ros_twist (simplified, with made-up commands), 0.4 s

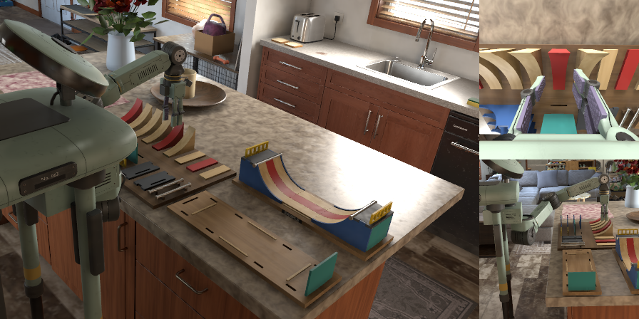R 746 246 123, 0 0 -100, -10 -99 0, 50. Base. Camera -447 -928 837, 73 51 -46, 62 -78 10

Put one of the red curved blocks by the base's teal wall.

twist: {linear: {x: -0.002, y: -0.001, z: -0.133}, angular: {x: 0.00, y: 0.00, z: 0.00}}
gripper: {position: 0.050}
cmd_vel: {linear: {x: 0.000, y: 0.000}, angular: {z: 0.000}}
